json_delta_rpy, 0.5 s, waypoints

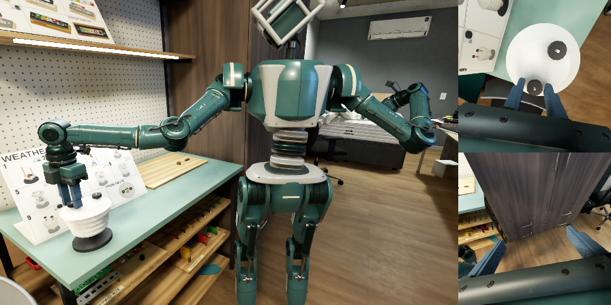R 265 -489 342, 70 48 -53, 66 -72 22, 110. L -252 688 155, 0 0 -100, -41 -91 0, 35. Base. Camera -868 270 504, 95 -5 -31, -5 -100 1

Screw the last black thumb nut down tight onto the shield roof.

{"right": {"position": {"x": 0.0, "y": 0.0, "z": -0.5}}, "left": {"position": {"x": -0.4, "y": -0.2, "z": 0.1}, "rotation": {"roll": -0.3, "pitch": 0.0, "yaw": 62.7}}, "base": {"forward": -0.4, "left": 0.4, "turn_left": 0.0}}
